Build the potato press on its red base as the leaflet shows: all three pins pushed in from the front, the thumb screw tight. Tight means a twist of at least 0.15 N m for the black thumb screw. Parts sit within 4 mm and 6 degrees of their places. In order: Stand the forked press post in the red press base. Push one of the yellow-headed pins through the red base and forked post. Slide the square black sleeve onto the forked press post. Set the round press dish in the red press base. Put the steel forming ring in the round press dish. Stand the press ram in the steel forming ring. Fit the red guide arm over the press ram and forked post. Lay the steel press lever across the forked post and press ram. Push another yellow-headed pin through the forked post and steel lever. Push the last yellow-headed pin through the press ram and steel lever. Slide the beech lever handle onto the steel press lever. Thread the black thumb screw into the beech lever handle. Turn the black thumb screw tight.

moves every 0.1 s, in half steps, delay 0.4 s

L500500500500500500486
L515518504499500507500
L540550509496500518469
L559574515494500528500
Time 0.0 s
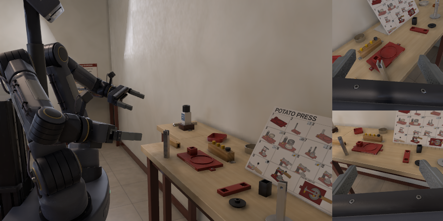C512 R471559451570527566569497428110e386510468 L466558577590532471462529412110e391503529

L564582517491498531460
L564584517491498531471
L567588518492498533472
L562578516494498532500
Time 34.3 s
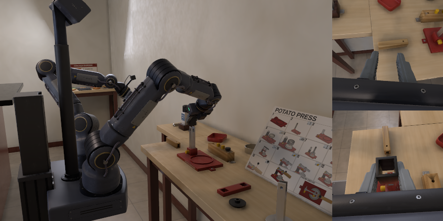C512 R527582585469564570591499541031e497521487 L470574629575564515521500402031e351521607

R497508499
R499504498
hold
hold
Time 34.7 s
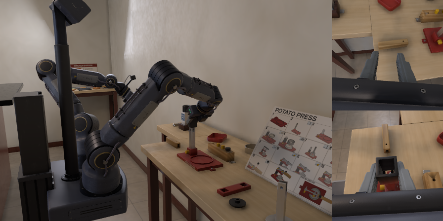C512 R527585585468564570591501541031e498522487 L470574629575564515521500402031e351521607

R497498499
R497502499
R497520499
R499540498
R499550498
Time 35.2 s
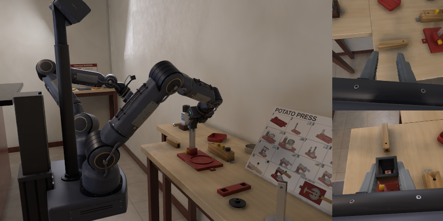C512 R528585585468564570591501541031e499522487 L470574629575564515521500402031e351521607

R499550498
R498550496
R498550496
R499550498
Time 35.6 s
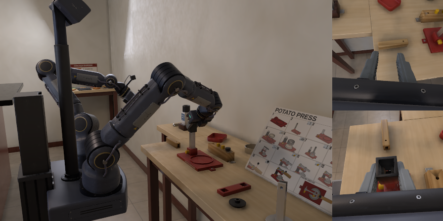C512 R528593585468564570591501541031e501524488 L470574629575564515521500402031e351521607

R497548499
R497540499
R499528498
R499514498
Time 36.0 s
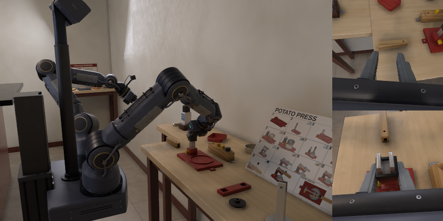C512 R527602585468564570591501541031e504527489 L470574629575564515521500402031e351521607

hold
hold
R498500496500500500517
hold
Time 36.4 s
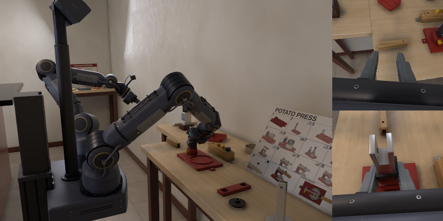C512 R527610585468564570591501541031e507531490 L470574629575564515521500402031e351521607

hold
hold
hold
hold
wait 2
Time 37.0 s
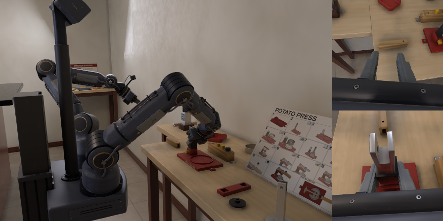C512 R527610585469564570591500541038e508532489 L470574629575564515521500402031e351521607

R507476483
R513454464
R513444446500508500500
R508446436500520500500e456458444
R501450421500536500500
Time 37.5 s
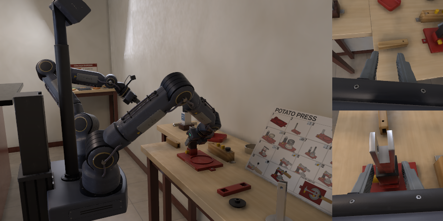C512 R528609584468564570591501541048e507531489 L470574629575565515521500402031e351521607

R494456409500548500500
R489460403500554500500
R489460398498558501500
R490460400498558501500
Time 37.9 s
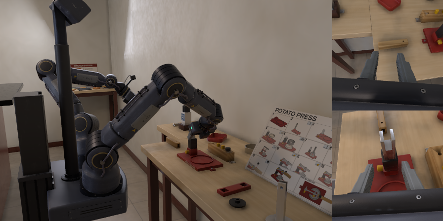C512 R530599573476564573595501530048e501524481 L470574629575564515521500402031e351521607

R490460400500558500500
R488460396499556498500
R490460395497556499500
R490460395498558501500
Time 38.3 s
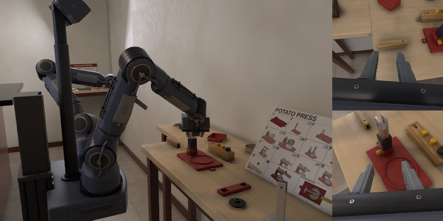C512 R528589549512564576599501483048e469508464 L470574629575565515520500402031e351521607

R488462396500558500500
R489464398500554500500
R491468411498546501500
R494480443498530501500
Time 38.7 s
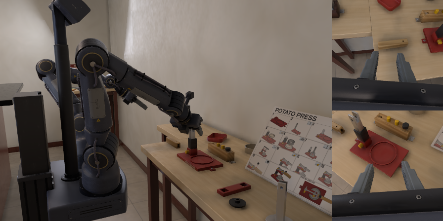C512 R526581529540564565585500448048e445504462 L470574629575564515520500402031e351521607

hold
hold
hold
hold
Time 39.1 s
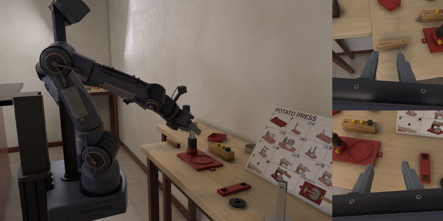C512 R524574509561564546560500420048e419505468 L470574629575564515521500402031e351521607

hold
R502500499
R504500498
hold
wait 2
